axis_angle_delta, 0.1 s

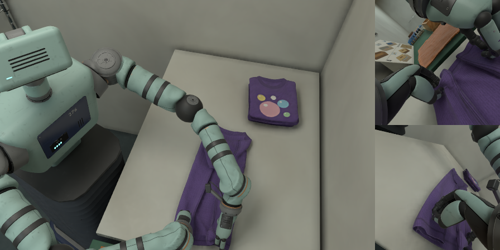R 524 5 17, 0 0 -100, -28 96 0, 0, tips 14 39 98, 18 47 101, 4 53 102. L 640 45 13, 0 -1 -100, -35 94 -1, 4, tips 14 -36 100, 17 -51 103, 4 -54 103. Base. Camera 736 -298 1018, -33 52 -79, 84 54 0

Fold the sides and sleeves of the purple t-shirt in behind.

right position: -0.1 0.2 -0.1; rotation: -0.97 -0.19 -0.15 0.1; thumb: 0.0 0.3 0.0; index: 0.0 -0.5 0.0; middle: 0.0 -0.4 0.1
left position: -0.1 0.2 -0.2; rotation: 0.87 0.26 -0.41 0.1; gripper: 0.0; thumb: 0.1 -1.0 -0.4; index: -0.1 1.0 -0.2; middle: 0.0 0.4 0.0
base: 0.0 0.0 0.0
